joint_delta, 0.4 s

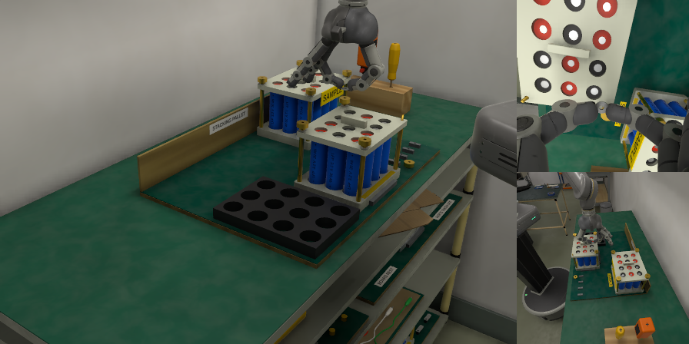R joints -43 38 -46 108 21 58 -68, 579 65 205, 1 0 -100, 85 52 1, 8, tips 0 -18 158, 30 111 168, 0 14 160, -30 100 174. Torso joints 838. Base. Camera -393 843 623, 77 -45 -45, -50 -87 2

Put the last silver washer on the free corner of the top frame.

R442474382638572464727492t500502498i500500500m500495498r500500500 B500500500
